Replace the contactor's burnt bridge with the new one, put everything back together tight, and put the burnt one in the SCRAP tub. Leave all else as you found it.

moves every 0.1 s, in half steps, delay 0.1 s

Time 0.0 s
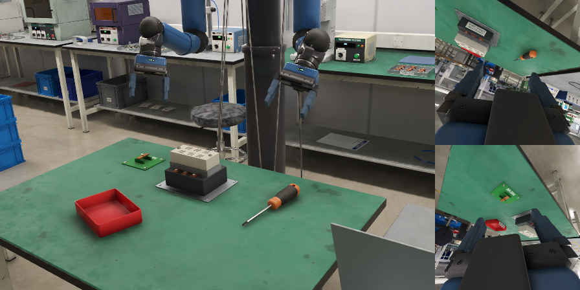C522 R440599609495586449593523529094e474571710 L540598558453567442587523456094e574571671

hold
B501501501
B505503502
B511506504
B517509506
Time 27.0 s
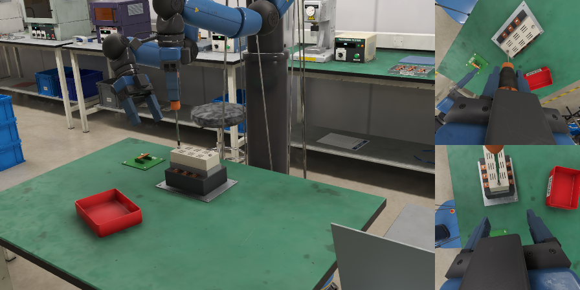C522 R447602559537583458442485420075e467570650 L468582545498600500488500401032e529540596

L499498503500610500500
L498498501500610500500
L501500502500610500500
L503500501500610500500
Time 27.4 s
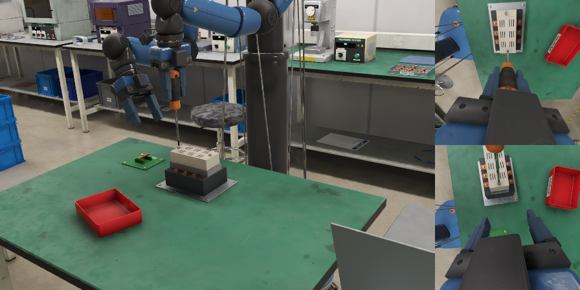C522 R447602559537583458442485420075e467570651 L468582546499600502413500451032e528539595

L501498502500610500500
L500498500500610500500
L500498500500610500500
L500498500500610500500
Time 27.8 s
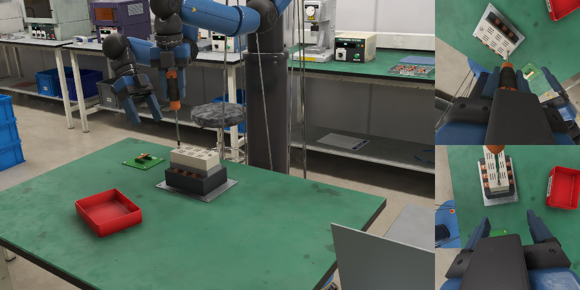C522 R447602559537583458442485420075e467570651 L468582546501600502405500532032e528538595

L501498502500610500500
L503500501500602500500
L502500499500564500500
L500498500500524500500
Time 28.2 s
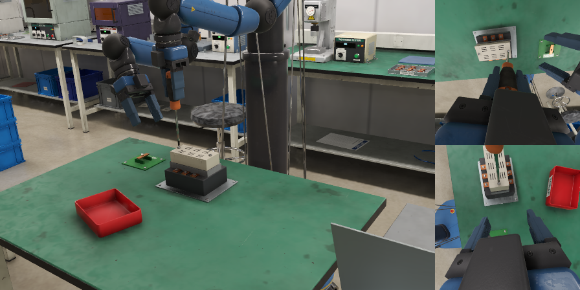C522 R447602559537583458442485420075e467570651 L469582545502600501447500585032e527538595

hold
hold
L500498500500544500500
L501498502501592502500
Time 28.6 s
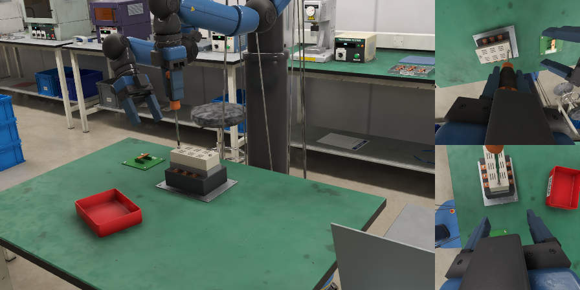C522 R447602559537583458442485420075e467570651 L468582545502600501460500592032e527538595

L501498502501608502500
L500500500500610500500
L500500500500610500500
L500498500500610500500
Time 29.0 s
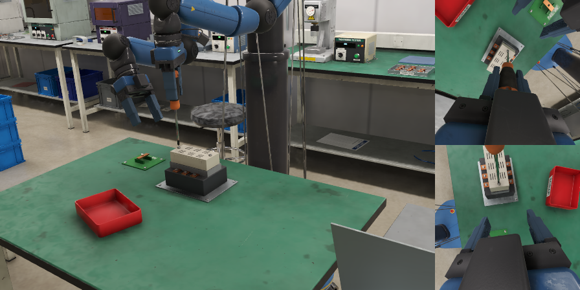C522 R447602559537583458442485420075e467570651 L468582546502600500541499591032e528539596

L500498500498610501500
L500500500498602501500
L500508500500564500500
L501512502500516500500
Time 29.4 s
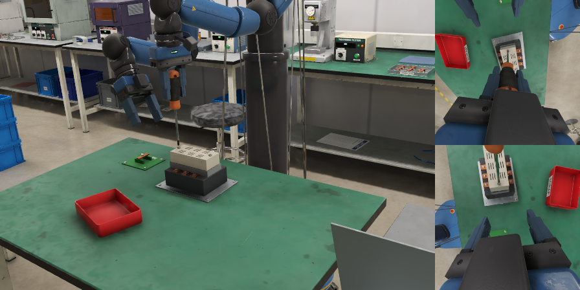C522 R447602559537583458442485420075e467570651 L468582545501600498590500544032e528540596

L501508502500458500500
L501504502500412500500
L500502500502392499500
L500502500502390499500
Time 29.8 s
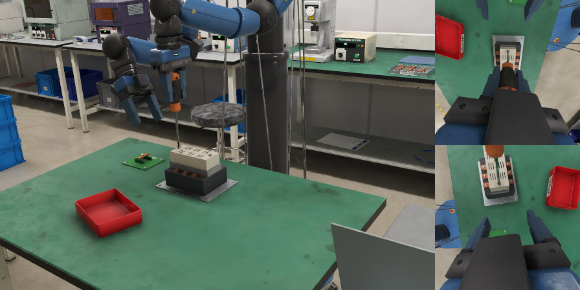C522 R447602560537583458442485420075e467570651 L468583545502600499554500584032e528539596

L501502502500390500500
L501502502500390500500
L500502500502390499500
L500502500502390499500
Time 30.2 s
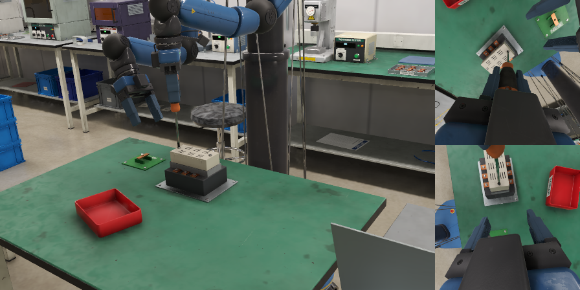C522 R447602560537583458442485420075e467570651 L468583546502600501485500599032e528539596

L501502502500390500500
L501502502500390500500
L500502500500388500500
L500502500500388500500
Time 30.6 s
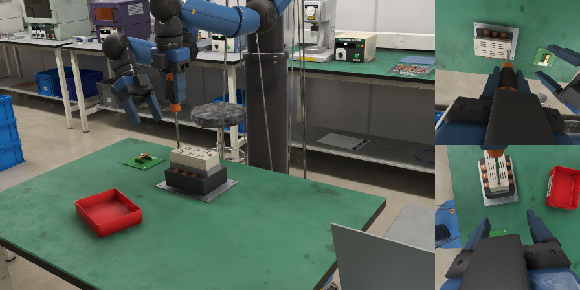C522 R447602560537583458442485420075e467570651 L468583546501600502411500546032e528539595

L500502500500390500500
L500502500500390500500
L500502500500390500500
L500502500500390500500
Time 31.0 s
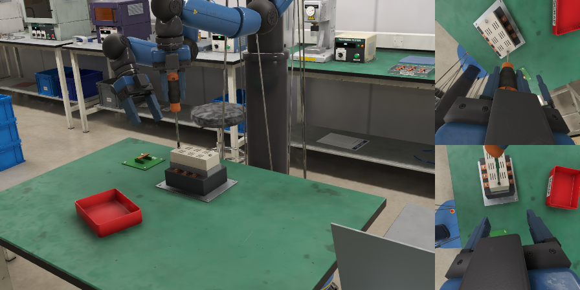C522 R447602559537583458442485420075e467570651 L468583546499600502406500465032e529540595

L500502500500390500500
L500502500500390500500
L500502500500390500500
L500502500500390500500
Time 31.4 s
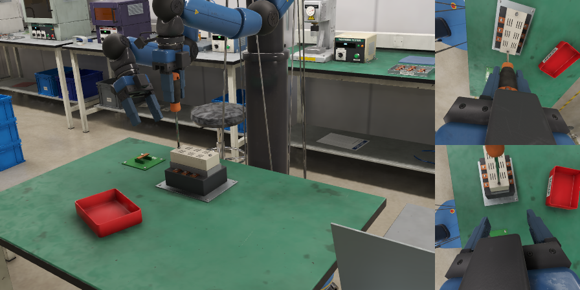C522 R447602560537583458442485420075e467570651 L468583546497600501463500407032e529541596

L502502499500390500500
L502500499500400500500
L500494500500452500500
L500488500500512500500
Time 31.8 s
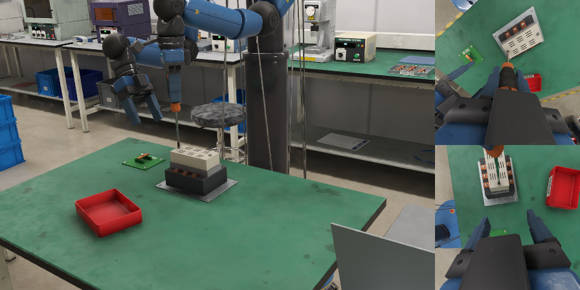C522 R447602559537583458442485420075e467570651 L468583546497600499526500403032e529541597

L500488500500564500500
L500492500500596500500
L501496502500608500500
L501498502500610500500
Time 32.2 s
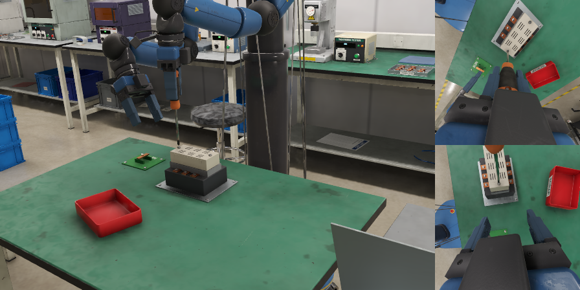C522 R447602559537583458442485420075e467570651 L468581546497600501464500407032e529540596

L501500502500610500500
L500500500500610500500
L500500500500610500500
L501498502500610500500
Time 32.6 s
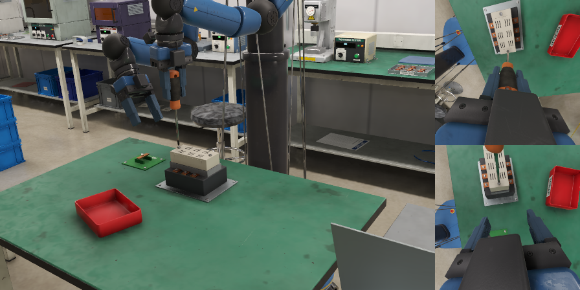C522 R447602559537583458442485420075e467570651 L468581546499600502407500464032e528539595

L501498502500610500500
L501498502500610500500
L503498501500610500500
L502498499500610500500
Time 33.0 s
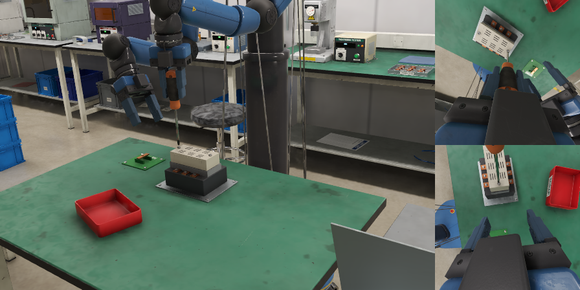C522 R447602559537583458442485420075e467570651 L468581546501600503406500535032e528539595

L500500500500610500500
L500500500500602500500
L500498500500564500500
L500498500500524500500
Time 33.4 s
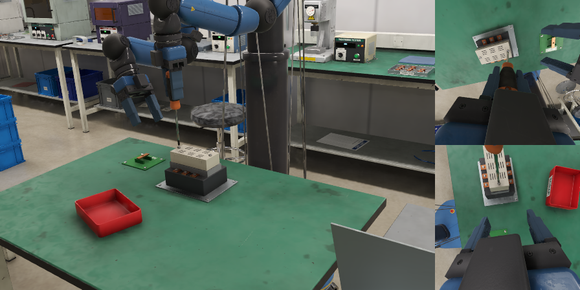C522 R447602559537583458442485420075e467570651 L468581546502600501459500591032e527538595

hold
hold
L502500499500544500500
L502500499500592500500
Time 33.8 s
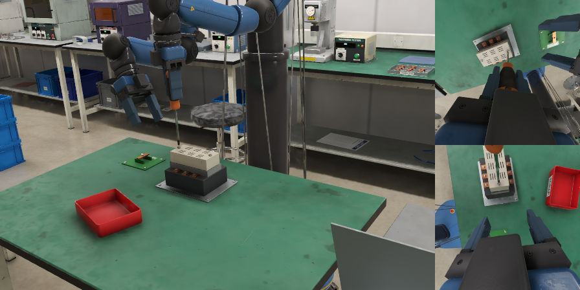C522 R447602559537583458442485420075e467570651 L468581546503600501465500594032e527538595

L501500502500608500500
L501498502498610501500
L500498500498610501500
L500500500500610500500
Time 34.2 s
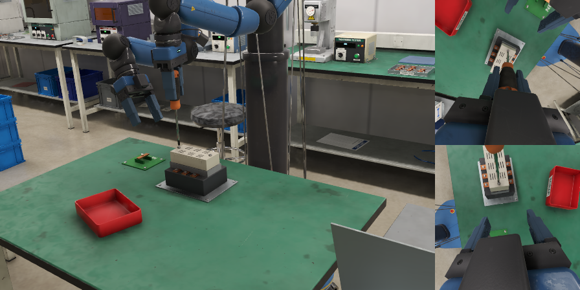C522 R447602559537583458442485420075e467570651 L469581545502600498554500584032e528540596

L500500500500610500500
L500500500500602500500
L500506500500564500500
L500512500500516500500
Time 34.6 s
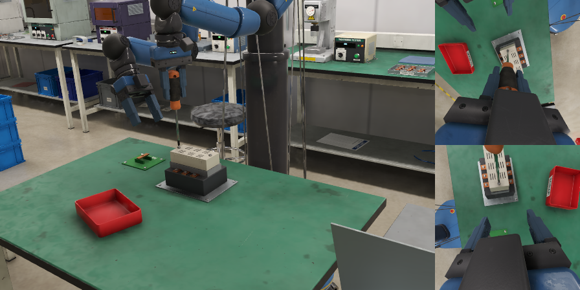C522 R447602559537583458442485420075e467570651 L469582545501600497594500534032e528540597

L500510500500458500500
L503504501500412500500
L501502502500392500500
L500502500502388499500
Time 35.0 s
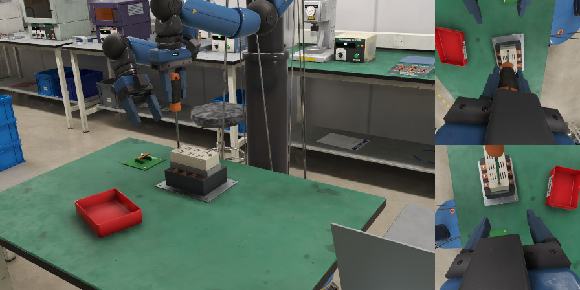C522 R447602560537583458442485420075e467570651 L469583546501600498567501575032e528540596

L500502500502388499500
L501502502500388500500
L501502502500390500500
L500502500500390500500
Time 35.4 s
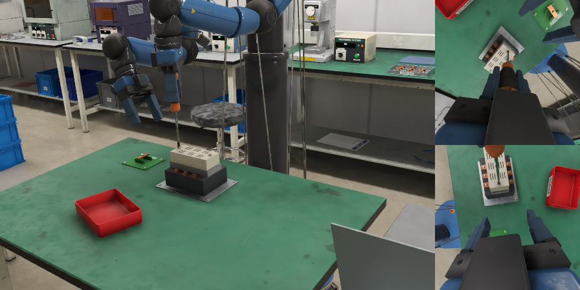C522 R447602560537583458442485420075e467570651 L469583546502600500489500599032e528539596

L500502500500390500500
L500502500500388500500
L500502500500388500500
L500502500500390500500
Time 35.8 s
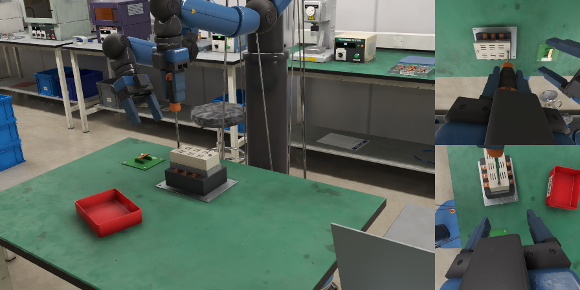C522 R447602560537583458442485420075e467570651 L468583546501600502419500558032e528539595

L500502500501390502500
L500502500501390502500
L500502500500390500500
L500502500500388500500
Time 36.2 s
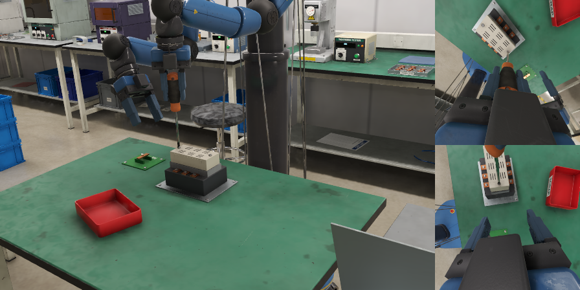C522 R447602559537583458442485420075e467570651 L468583546499600503402499479032e529540595

L499502498500388500500
L499502498500390500500
L500502500500390500500
L502502499500390500500
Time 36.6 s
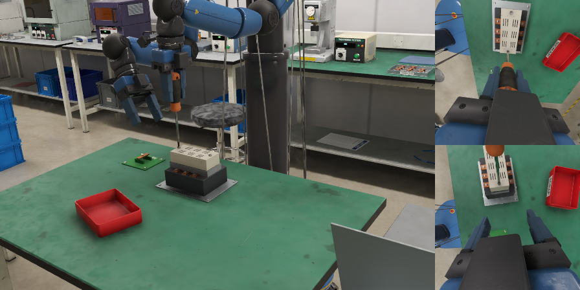C522 R447602560537583458442485420075e467570651 L468583546497600502442500419032e529540596

L502502499500390500500
L500502500500400500500
L500496500499452498500
L500488500499512498500
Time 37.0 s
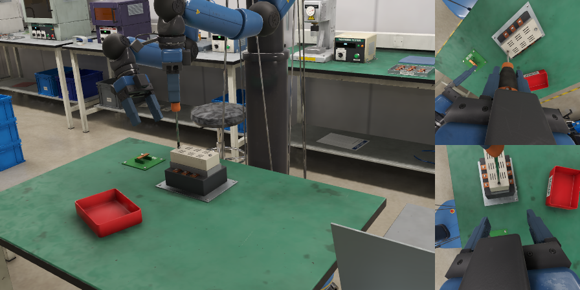C522 R447602559537583458442485420075e467570651 L468583546497600499512500401032e530541597

L500488500500564500500
L500494500500596500500
L501498502500608500500
L501498502500610500500
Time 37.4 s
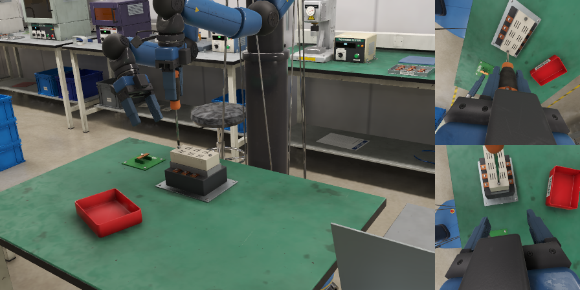C522 R447602559537583458442485420075e467570651 L468581546497600501451500413032e529540596

L501498502500610500500
L501498502500610500500
L500500500500610500500
L500500500500610500500
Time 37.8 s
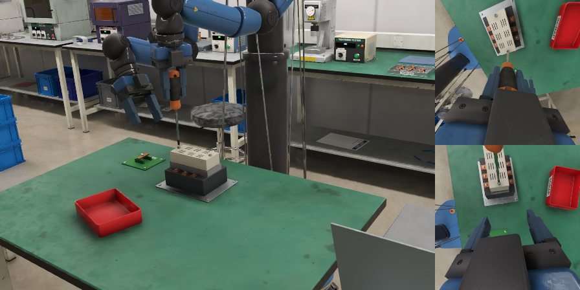C522 R447602559537583458442485420075e467570651 L468581546499600503403500478032e528539595

L501498502500610500500
L503498501500610500500
L502498499500610500500
L500498500500610500500
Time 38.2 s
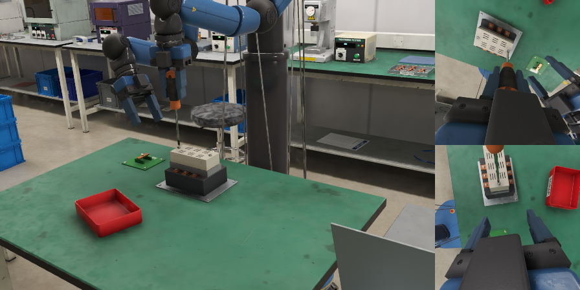C522 R447602559537583458442485420075e467570651 L469581546501600503418500557032e528538595

L500498500498610501500
L500500500498602501500
L501500502500564500500
hold
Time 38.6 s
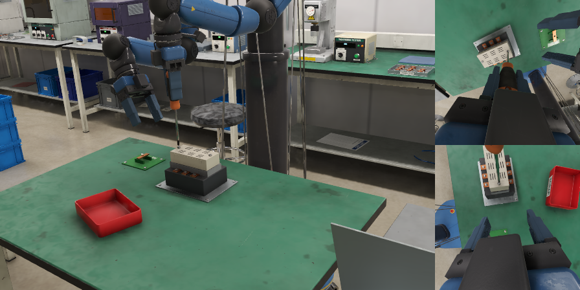C522 R447602559537583458442485420075e467570651 L469582546502600501473500596032e528539595

L502498499500504500500
hold
L500498500
L500498500500506500500
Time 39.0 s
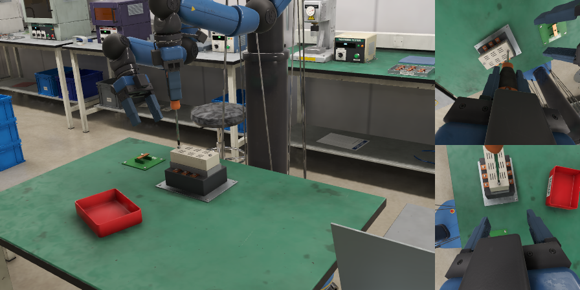C522 R447602559537583458442485420075e467570651 L469581546502600501475500597032e528539595

L500498500500546500500
L499498498500588500500
L499498498500606500500
L500498500500610500500
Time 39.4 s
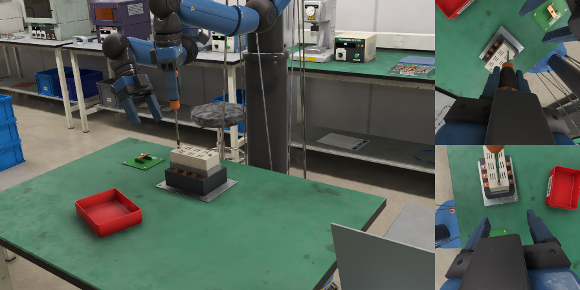C522 R447602559537583458442485420075e467570651 L468581545502600500529499596032e527538595

L501498502500610500500
L500500500500610500500
L500500500500610500500
L500500500500602500500
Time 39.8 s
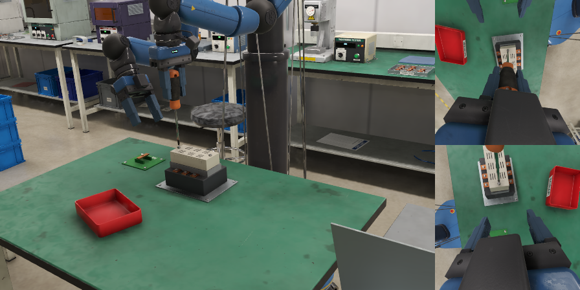C522 R447602559537583458442485420075e467570651 L468581545502600498590499543032e528539596

L500506500498564501500
L501512502498516501500
L501510502500458500500
L500504500500412500500
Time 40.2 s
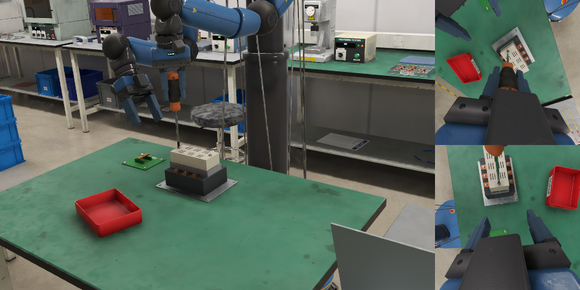C522 R447602560537583458442485420075e467570651 L468583545501600498596500530032e528540597

L502502499500392500500
L500502500500390500500
L500502500500390500500
L500502500500390500500
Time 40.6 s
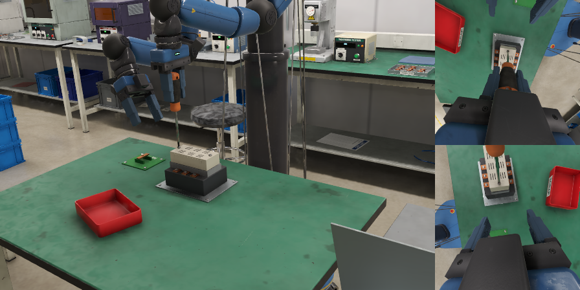C522 R447602560537583458442485420075e467570651 L468583545502600499553500585032e528539596

L500502500500390500500
L500502500500390500500
L500502500500390500500
L500502500500390500500
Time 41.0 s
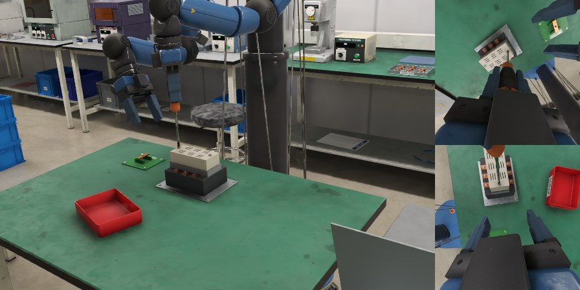C522 R447602560537583458442485420075e467570651 L469583546502600501462499593032e528538595

L500502500500388500500
L500502500500388500500
L499502498500390500500
L499502498500390500500
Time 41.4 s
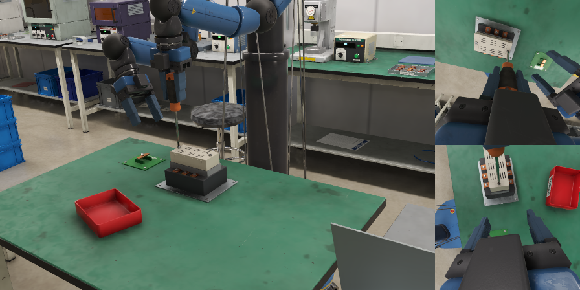C522 R447602560537583458442485420075e467570651 L468583546501600503410499543032e528539595

L500502500499390498500
L500502500499390498500
L499502498499390498500
L501502497498390501500
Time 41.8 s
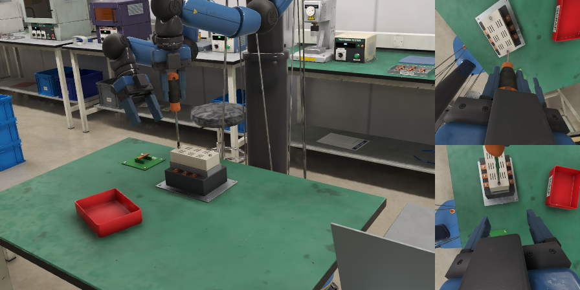C522 R447602560537583458442485420075e467570651 L468583546499600503412500453032e528539595

L502502499498390501500
L502502499499390498500
L499502498499390498500
L499500498499400498500
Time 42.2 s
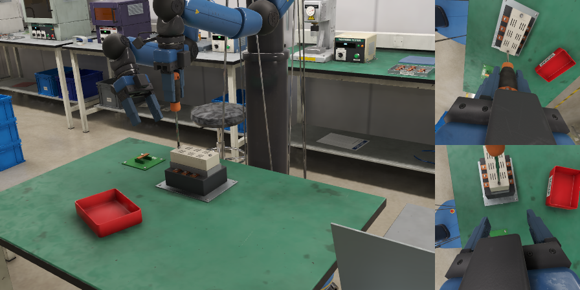C522 R447602560537583458442485420075e467570651 L468583545497600501475500403032e529540596

L500494500499452498500
L502488499498512501500
L502488499498564501500
L501494502500596500500
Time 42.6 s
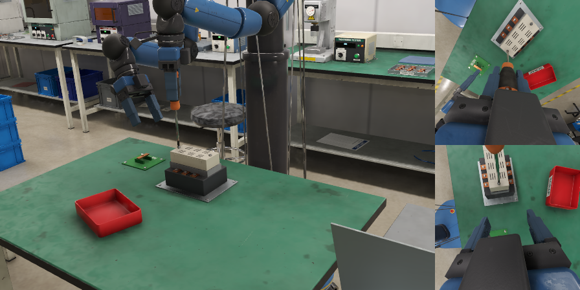C522 R447602559537583458442485420075e467570650 L468581545497600500475499403032e529541596

L501496502500608500500
L501498502500608500500
L501500502500610500500
L500500500500610500500
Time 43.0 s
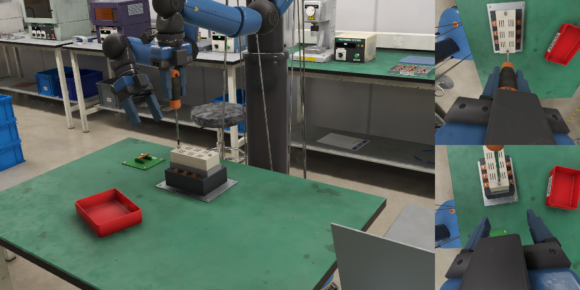C522 R447602559537583458442485420075e467570651 L468581545498600502412499452032e529540595

L500498500500610500500
L501498502500610500500
L501498502500610500500
L500498500500610500500
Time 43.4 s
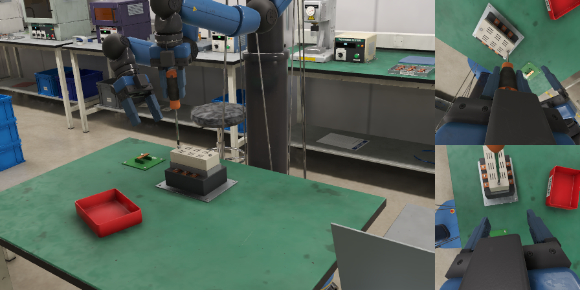C522 R447602559537583458442485420075e467570651 L468581546500600503406499533032e528538595

L500498500500610500500
L502500499500612500500
L502500499500612500500
L500498500498602501500
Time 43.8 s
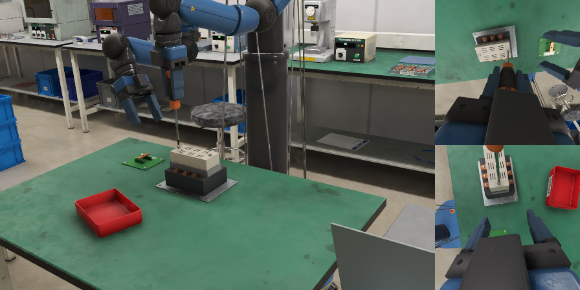C522 R447602559537583458442485420075e467570651 L468581545502600502462499592032e527538595

L501498502498562501500
L501500502500522500500
hold
hold
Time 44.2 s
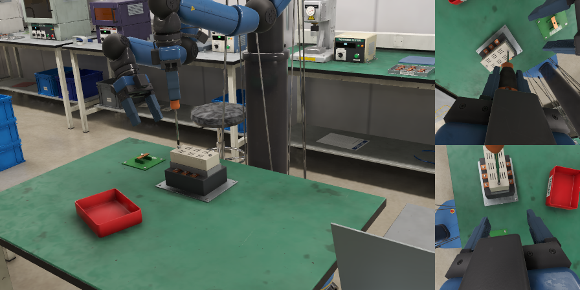C522 R447602559537583458442485420075e467570651 L468581545502600501489500599032e527538595

L500498500500546500500
L500498500500592500500
L501498502500608500500
L501498502500610500500
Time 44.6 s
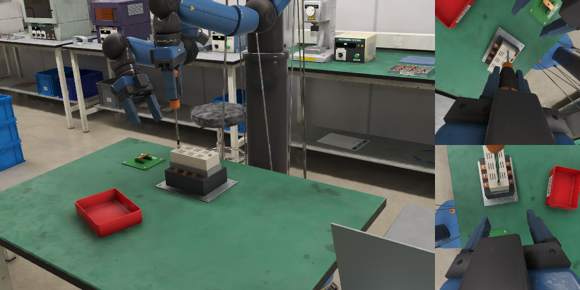C522 R447602559537583458442485420075e467570651 L468581545502600499542499591032e527539596

L500500500500610500500
L500500500500610500500
L500500500500610500500
L500500500500602500500
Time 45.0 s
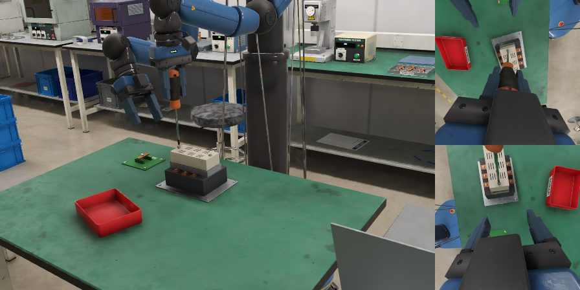C522 R447602559537583458442485420075e467570651 L468581545501600498596499529032e528540596

L500506500500564500500
L501512502500516500500
L501510502500458500500
L503504501500412500500
